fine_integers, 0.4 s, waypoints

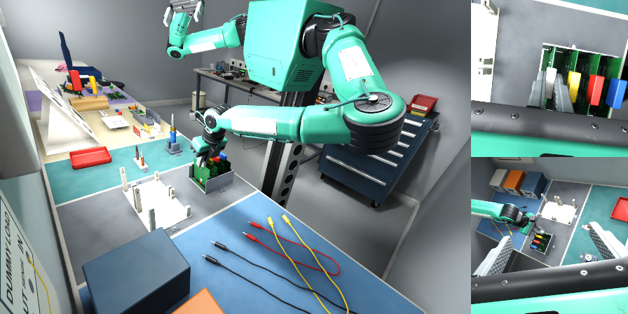R 445 -124 534, 45 62 -64, 67 -71 -23, 110. L 463 152 103, 7 -36 -93, -98 -20 0, 11. Camera 732 740 505, -50 -71 -49, -85 51 13
44536,-12424,53368,-23422,-7876,-9351,11000,46327,15247,10283,22246,-18194,4240,1091

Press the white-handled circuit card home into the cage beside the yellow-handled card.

44540,-12439,53358,-23417,-7881,-9366,11000,46340,15238,10458,22331,-18097,4245,2591
